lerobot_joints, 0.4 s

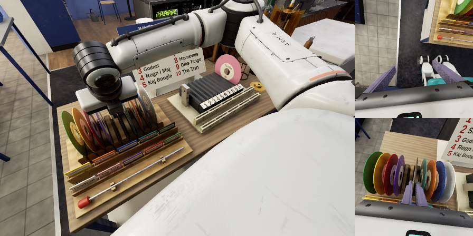R joints 100 32 -99 111 69 -82 91, 519 -116 945, 46 -7 -88, -15 -99 -1, 10. L joints 123 73 -87 134 -58 107 -107, 270 280 1062, 0 0 -100, 12 -99 0, 128. Torso joints 336. Base. Head -41 49. Camera 129 -51 1302, 50 -43 -75, -65 -76 0
{"right_j1.pos": 100.4, "right_j2.pos": 31.6, "right_j3.pos": -99.5, "right_j4.pos": 111.1, "right_j5.pos": 68.9, "right_j6.pos": -82.3, "right_j7.pos": 90.9, "right_grip.pos": 7, "left_j1.pos": 123.4, "left_j2.pos": 73.1, "left_j3.pos": -87.2, "left_j4.pos": 134.0, "left_j5.pos": -57.8, "left_j6.pos": 107.3, "left_j7.pos": -107.0, "left_grip.pos": 100, "t1.pos": 336.0, "forward.pos": 0.0, "left.pos": 0.0, "turn_left.pos": 0.0, "pan.pos": -40.6, "tilt.pos": 48.6}

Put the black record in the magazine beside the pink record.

{"right_j1.pos": 102.0, "right_j2.pos": 31.6, "right_j3.pos": -99.5, "right_j4.pos": 111.0, "right_j5.pos": 70.4, "right_j6.pos": -82.4, "right_j7.pos": 90.6, "right_grip.pos": 0, "left_j1.pos": 123.4, "left_j2.pos": 73.2, "left_j3.pos": -87.2, "left_j4.pos": 134.2, "left_j5.pos": -57.8, "left_j6.pos": 107.3, "left_j7.pos": -107.0, "left_grip.pos": 100, "t1.pos": 336.7, "forward.pos": 0.0, "left.pos": 0.0, "turn_left.pos": 0.0, "pan.pos": -40.6, "tilt.pos": 48.5}
